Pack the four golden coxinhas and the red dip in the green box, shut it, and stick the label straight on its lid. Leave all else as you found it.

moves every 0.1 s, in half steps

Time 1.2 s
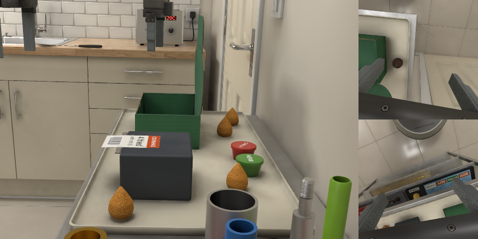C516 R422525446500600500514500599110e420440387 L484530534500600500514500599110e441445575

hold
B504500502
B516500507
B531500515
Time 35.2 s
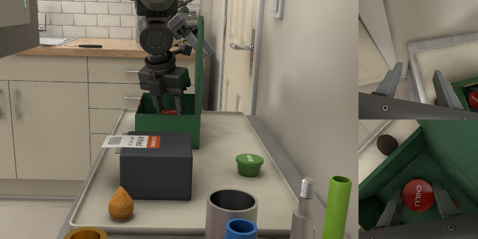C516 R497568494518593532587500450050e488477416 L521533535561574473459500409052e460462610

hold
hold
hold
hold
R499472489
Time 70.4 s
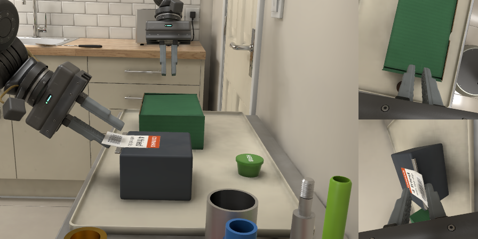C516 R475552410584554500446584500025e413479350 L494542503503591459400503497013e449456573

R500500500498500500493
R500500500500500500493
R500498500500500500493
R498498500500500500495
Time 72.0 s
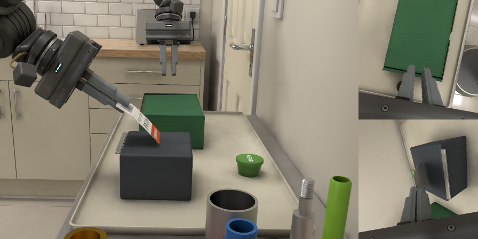C516 R480539411584554502446584499000e413467352 L494542503503591459400503497013e449456573

R530472569500454502500e476516473
R532486603500432500500e485536478
R535492624500416498500e501538494
R535496639501406496500e524532518
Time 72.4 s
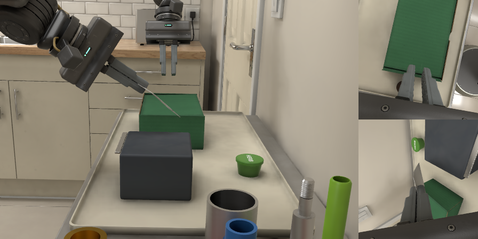C516 R486535428576556533449583477000e411471349 L494542503503591459400503497013e449456573

R534496643502404499500e543520542
R530500644502404499500e565514572
R529500639502406500500
R526502634500406500500
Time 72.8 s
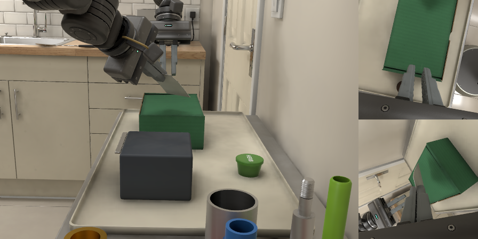C516 R492535455543555572472583453000e422474361 L494542503504591459400503497013e449456573

R523504623500412500500
R517512599502426499500
R511524573502444500500
R505538536500468500500
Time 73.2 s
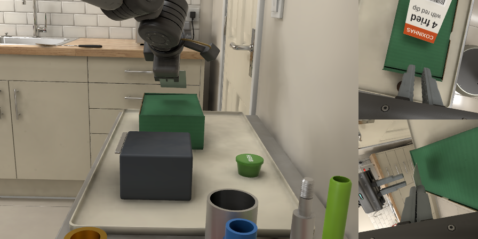C516 R496537474503555584498584445000e436478386 L494542503503591459400503497013e449456573

R501552511500486500500
R499552489
R500544484
R500536484
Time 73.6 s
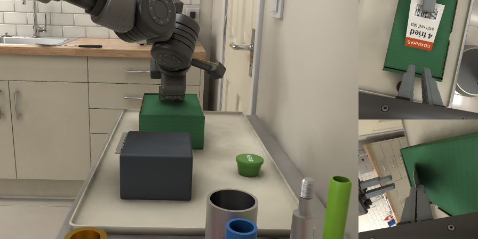C516 R496546475498554584502584446000e437485391 L494542503503591459400503498013e449456573

R499534487
R500522494
R501510496
hold
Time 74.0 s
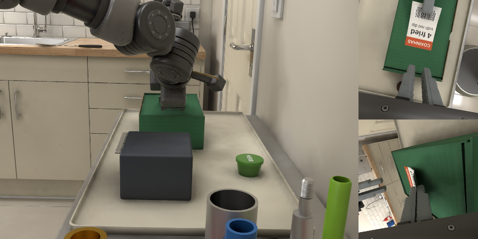C516 R497551473498554584501584446000e437488391 L494542503503591459400503497013e449456573

hold
hold
L502510482
L505522464
L507530448
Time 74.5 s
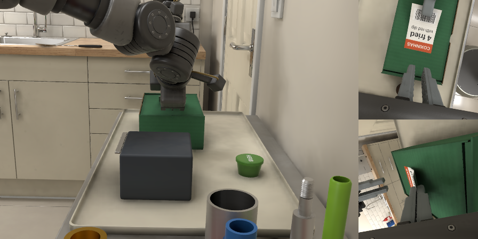C516 R496551473498555584501584445000e437488391 L494544500503591459400503498013e450458571

L508530444
L507528446
L506528452
L506524458
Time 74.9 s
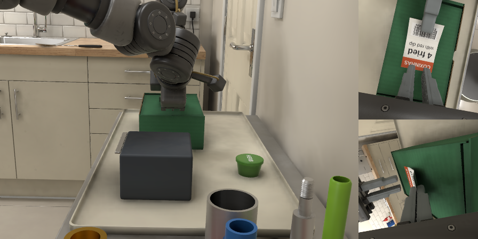C516 R497551473498555584501584445000e437488391 L496549490503591459400502498013e453462562

L503524464
L502522476
L501522488
L500514498
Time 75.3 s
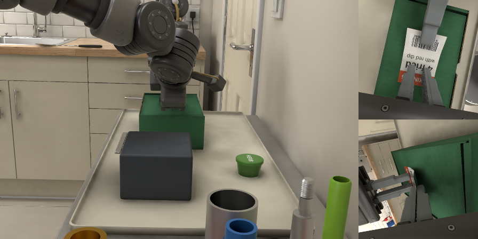C516 R497551473498555584502584445000e437488391 L497554485503591459400502497013e454465557

R500500502500500500514
L500508500
hold
hold
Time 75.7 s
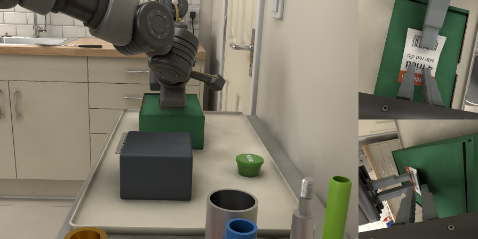C516 R496551473498555584502584445014e437488391 L497554485504591459400503497013e454466557

hold
R500500498
hold
hold
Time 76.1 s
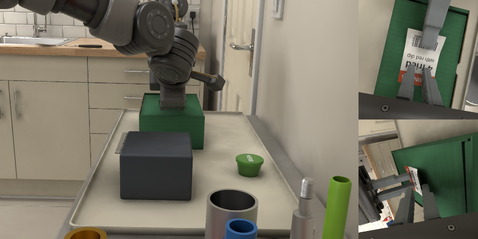C516 R496551473498555584502584445014e437488391 L497554485504591459400503497013e454466557

hold
hold
hold
R502500499
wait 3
R502496482
R503492464
R503482447
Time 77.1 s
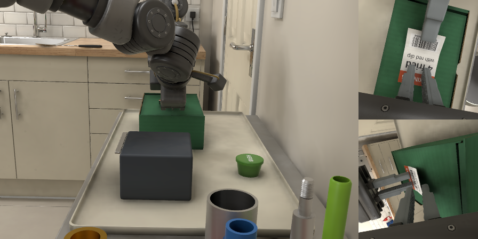C516 R497550470498555584502584445014e437487389 L497554485504591459400503497013e454466557

R502472443500500500508
R500452434
R500436428500500500528 L500506498
R500430426 L500494485
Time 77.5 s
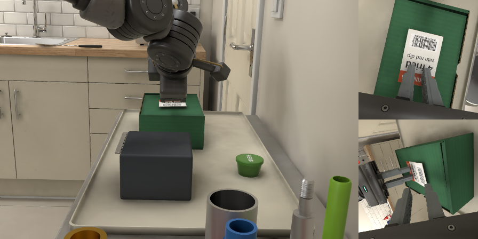C516 R497542458498555584502584445030e434481381 L497554485504591459400503497013e454466557

R499432430500500502540 L501484471
R500446442 L501488461
R499460456 L501500463
R497480479500498500500 L498514477
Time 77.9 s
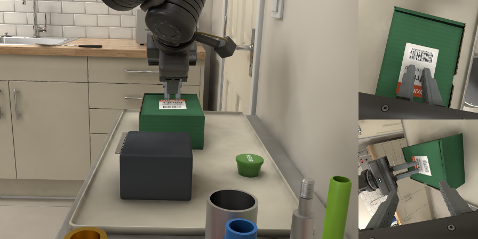C516 R497531446498555584501584445070e430474374 L497552479503591459400503498013e455465552

R500492494 L500518490
L500516498
L500508498
L501496486
